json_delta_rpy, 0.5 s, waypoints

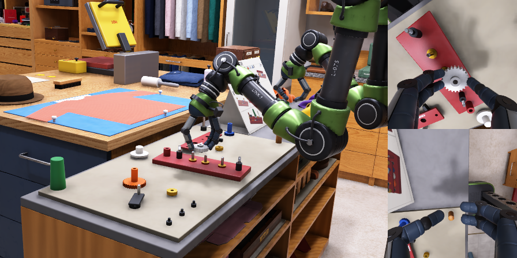R 363 -323 154, -6 0 -100, -100 -4 6, 25, tips 0 -22 129, 12 21 131, -12 21 131. L 464 192 92, 0 1 -100, 55 84 0, 39, tips 0 35 145, 12 -22 147, -12 -21 146. Base. Camera -113 1282 480, 47 -84 -27, -87 -50 5

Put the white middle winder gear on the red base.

{"right": {"position": {"x": -0.1, "y": -0.1, "z": 0.0}, "thumb": {"thumb_x": 0.0, "thumb_y": 0.4, "thumb_z": 0.1}, "index": {"index_x": 0.0, "index_y": 0.1, "index_z": -0.1}, "middle": {"middle_x": 0.0, "middle_y": -0.6, "middle_z": -0.1}}, "left": {"position": {"x": -7.7, "y": -26.0, "z": -14.5}, "rotation": {"roll": -0.5, "pitch": 0.3, "yaw": -0.3}, "grip": 0.19, "thumb": {"thumb_x": 0.0, "thumb_y": -8.2, "thumb_z": -1.2}, "index": {"index_x": 0.0, "index_y": 6.2, "index_z": -1.5}, "middle": {"middle_x": 0.0, "middle_y": 6.1, "middle_z": -1.6}}}
